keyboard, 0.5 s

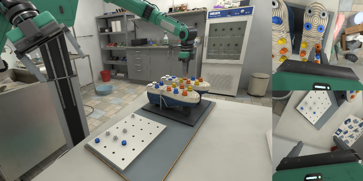R -204 74 384, 46 88 -10, 86 -42 30, 110. L 272 246 830, 0 100 0, 65 0 76, 17. Base. Camera 439, -3 38 92, 100 7 0

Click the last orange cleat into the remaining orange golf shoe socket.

R> a1 L> a1 f31 x17 B 0 0 0.1
